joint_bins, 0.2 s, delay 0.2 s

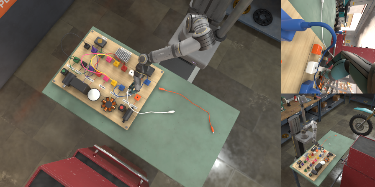R joints -33 46 -63 114 -53 -50 13, 576 -130 57, 53 -46 -72, 70 71 7, 2, tips 14 29 104, 14 49 106, 6 38 53. Torso joints 531. Base. Camera 787 75 1159, -20 -12 -97, -53 85 0

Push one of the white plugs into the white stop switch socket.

138 131 131 123 121 112 123 0 128 128 128 128 128 128 128 128 128 128 128 128 128
